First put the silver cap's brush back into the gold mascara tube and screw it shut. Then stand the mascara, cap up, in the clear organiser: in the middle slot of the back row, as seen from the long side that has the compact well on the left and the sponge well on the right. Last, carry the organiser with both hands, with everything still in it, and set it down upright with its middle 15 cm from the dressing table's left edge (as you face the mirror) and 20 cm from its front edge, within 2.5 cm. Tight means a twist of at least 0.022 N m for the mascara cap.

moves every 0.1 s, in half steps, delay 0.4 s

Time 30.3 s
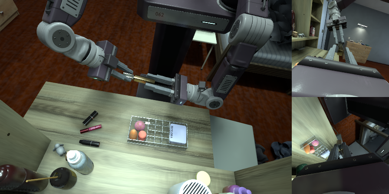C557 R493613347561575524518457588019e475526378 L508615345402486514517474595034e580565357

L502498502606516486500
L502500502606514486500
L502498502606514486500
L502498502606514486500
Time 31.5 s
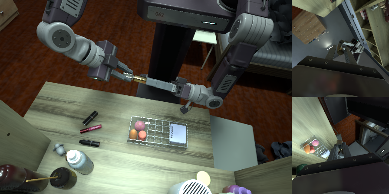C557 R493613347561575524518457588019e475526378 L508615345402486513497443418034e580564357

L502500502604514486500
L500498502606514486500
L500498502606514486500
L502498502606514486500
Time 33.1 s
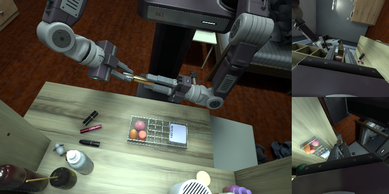C557 R493613347561575524518457588019e475526378 L508615345402487513487599498031e580564357

hold
L502498502500500500497
hold
L502498502500500500497
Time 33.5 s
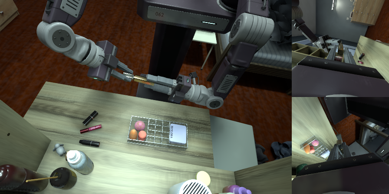C557 R493613347561575524518457588019e475526378 L508615345402486513486599498026e580564357

hold
L500498502500500500497
hold
hold
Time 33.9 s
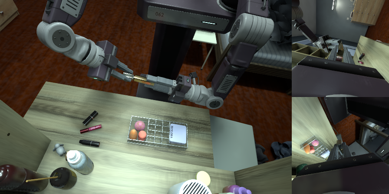C557 R493613347561575524518457588019e475526378 L508615345402487513486599498019e580564357

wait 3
L502498502461494506500
L502498502423490511500
L502498502406488513500
L500498502412488512500
L500498502445492509500
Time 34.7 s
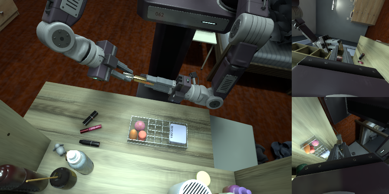C557 R493613347561575525518457588019e475527378 L508615345402487513484597479019e580564357

hold
hold
L502498502500500500500
hold
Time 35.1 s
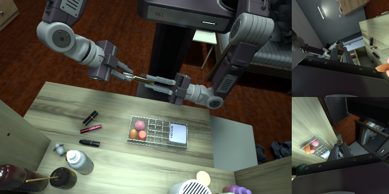C557 R493613347561575524518457588019e475527378 L508615345402487513481574436019e580564357

hold
L502498502461494506500
L502498502425488511500
L502498502408486513500
L500498500412488512500
L500498500443492507500
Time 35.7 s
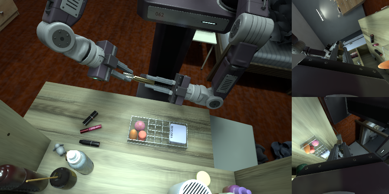C557 R493613347561575524518457588019e475526378 L508615345402487513481566427019e580564357

hold
L502498502
L502498502500500500500
hold
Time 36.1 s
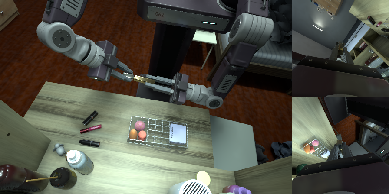C557 R493613347561575524518457588019e475527378 L508615345402487513485517403019e580564357

L502498500480496504500
L502498502443492509500
R502500502 L500498502416488512500
L500498502408486513500
L502498500427490511500
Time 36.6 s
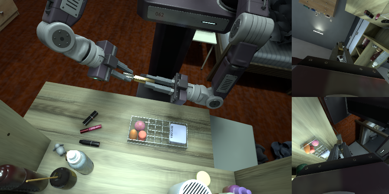C557 R493613347561575524518457588019e475526378 L508615345402487513485511402019e580564357

L502496500463494505500
L502496502490498501500
hold
hold
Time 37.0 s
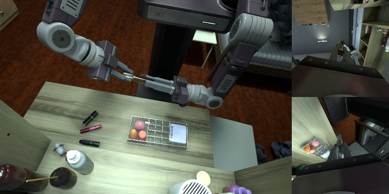C557 R493613347561575525518457588019e475527378 L508615345402486513495455411019e580565357

L500498500463494507500
L500498500425488511500
L502498500408486513500
L502496502412488514500
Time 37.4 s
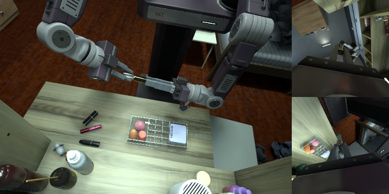C557 R493613347561575524518457588019e475527378 L508615345402487513496447415019e580564357

L502496502443492509500
hold
hold
hold
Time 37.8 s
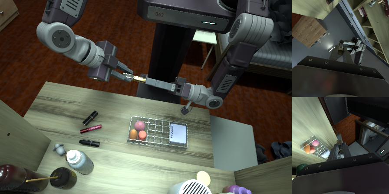C557 R493613347561575524518457588019e475527378 L508615345402486513506412453019e580565357

L502498500473496505500
L502498500451492507500
L502498502463494507500
L502496502486498503500
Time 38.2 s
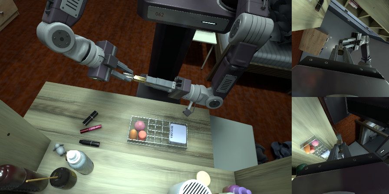C557 R493613347561575524518457588019e475527378 L508615345402487513509406468019e580564357

hold
R502498502
hold
L502498502480496504500
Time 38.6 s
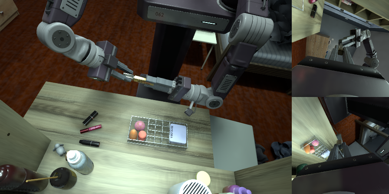C557 R493613347561575524518457588019e475527378 L508615345402487513512401492019e580564357

L502498502443492511500
L502498502416488514500
L502496502408488513500
L502496502427490509500
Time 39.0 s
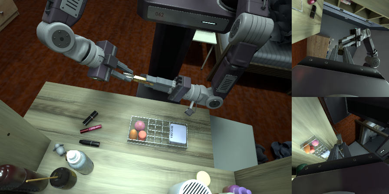C557 R493613347561575524518457588019e475527378 L508615345402487513513401494019e580564357

L502498502463494507500
hold
hold
hold
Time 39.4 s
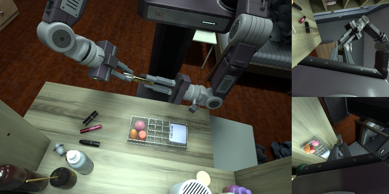C557 R493613347561575524518457588019e475527378 L508615345402486513519415549019e580564357

hold
L502496502461496504500
L502496502423490511500
L502498502408488513500
L502498502414488512500
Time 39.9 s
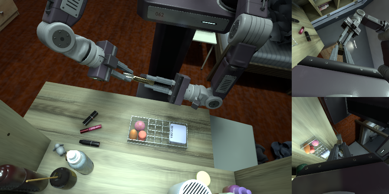C557 R493613347561575524518457588019e475527378 L508615345402486513519420557019e580565357

L502498502445492509500
L502498502478498504500
hold
hold
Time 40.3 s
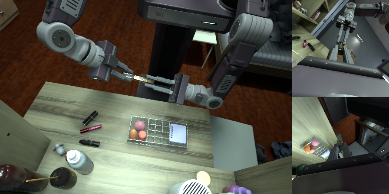C557 R493613347561575524518457588019e475527378 L508615345402486513517467593019e580565357

L502498502471496505500
L502498502445492509500
L502498502457494506500
L502496502484498502500
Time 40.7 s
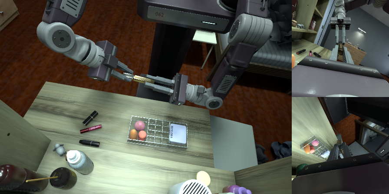C557 R493613347561575524518457588019e475527378 L508615345402486513516477596019e580565357

hold
hold
L502498502500500500515
hold
